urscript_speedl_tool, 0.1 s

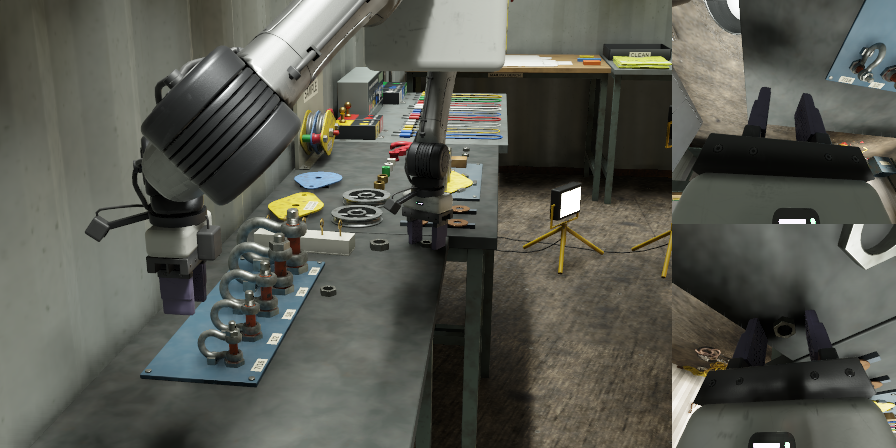R 183 582 1697, 0 100 0, -75 0 66, 49. L -197 408 979, 0 100 0, 18 0 98, 33. Base. Camera 597, -1 31 95, 100 2 0

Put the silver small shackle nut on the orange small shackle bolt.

speedl(in_tool([0.000, 0.000, 0.000, 0.00, 0.00, 0.00]), a=5) # right
rq_move(231) # right
speedl(in_tool([0.000, 0.000, 0.000, 0.00, 0.00, 0.00]), a=5) # left
rq_move(166) # left
set_base([0.000, 0.000, 0.00])
